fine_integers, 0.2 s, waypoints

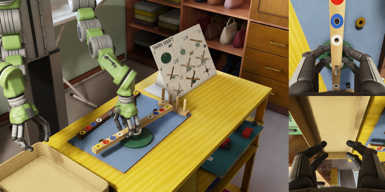R 527 -414 168, 34 2 -94, -7 100 0, 50, tips 18 -33 146, 18 33 147, -18 33 147, -18 -33 147. L 626 -56 69, 0 1 -100, -100 8 0, 21, tips 19 17 146, 18 -19 146, -18 -19 146, -18 18 146. Base. Camera 1481 -918 987, -56 64 -53, 75 67 1
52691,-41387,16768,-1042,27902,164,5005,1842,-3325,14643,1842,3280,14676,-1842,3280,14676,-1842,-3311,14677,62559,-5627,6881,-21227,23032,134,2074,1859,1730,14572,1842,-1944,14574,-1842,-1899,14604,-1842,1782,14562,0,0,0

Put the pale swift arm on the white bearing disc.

52681,-41352,16786,-1057,27932,149,4987,1842,-3343,14727,1842,3289,14681,-1842,3289,14681,-1842,-3315,14681,62563,-5638,6864,-21287,23071,-12,600,1852,-898,13181,1842,1868,12463,-1842,1929,12386,-1842,-1921,12441,-6,-15,0
